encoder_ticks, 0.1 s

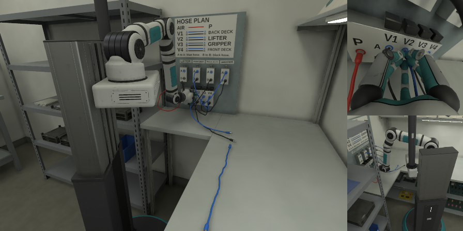R joints -69 71 98 21 -69 119, 389 619 142, 64 74 -19, 57 -63 -53, 10, tips 0 -14 147, 13 -4 147, 7 10 146, -8 10 146, -13 -4 146. Torso joints 895. Base. Camera 224 -713 530, 1 93 -37, 100 -2 -2
1265,2853,3168,2285,1265,3398,10,0,-14,147,13,-4,147,7,10,146,-8,10,146,-13,-4,146,895,0,0,2048

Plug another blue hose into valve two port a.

1263,2851,3167,2288,1267,3395,21,0,-24,147,23,-7,147,3,31,143,-4,5,135,-23,-7,146,895,0,0,2048
